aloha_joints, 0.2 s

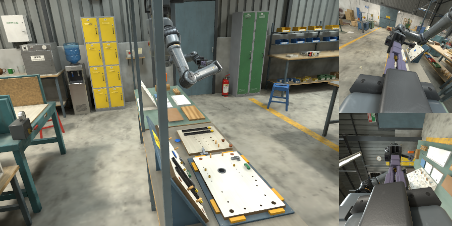R joints 10 36 -25 112 -54 24 111, 380 -15 483, 0 100 0, 19 0 -98, 9. L joints 9 34 -22 113 -57 23 34, 380 14 484, 0 -100 0, -100 0 3, 10. Torso joints 724. Base. Camera -229 -1850 821, 14 92 -37, 99 -16 -4
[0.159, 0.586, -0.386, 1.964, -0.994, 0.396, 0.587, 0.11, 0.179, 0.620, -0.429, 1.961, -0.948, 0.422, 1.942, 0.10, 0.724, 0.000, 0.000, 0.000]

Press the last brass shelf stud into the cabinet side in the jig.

[0.159, 0.586, -0.385, 1.964, -0.993, 0.395, 0.587, 0.00, 0.179, 0.620, -0.430, 1.961, -0.948, 0.422, 1.941, 0.25, 0.724, 0.000, 0.000, 0.000]
